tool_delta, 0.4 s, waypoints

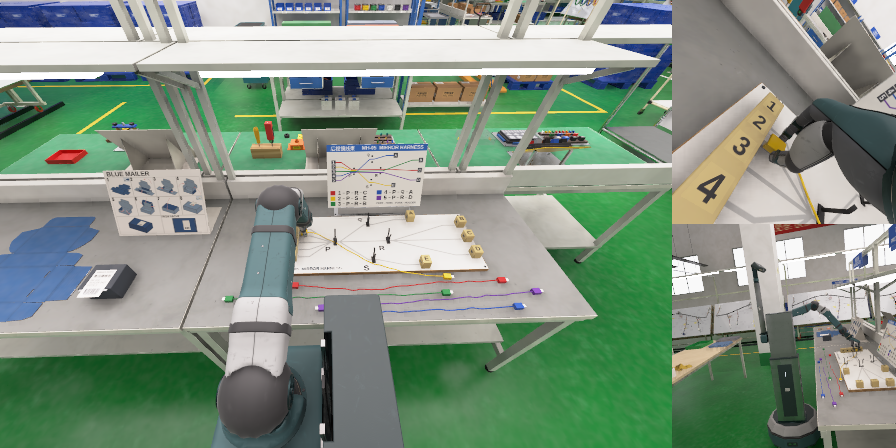R -139 842 772, 2 100 1, -3 -1 100, 6, tips 15 32 124, 16 62 125, 7 45 63. Base. Head -92 46. Camera 1709, 0 72 70, 100 0 0

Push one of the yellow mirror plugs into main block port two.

R505499500500500500494t505538481i507463481m500500500 B500500500 E501500
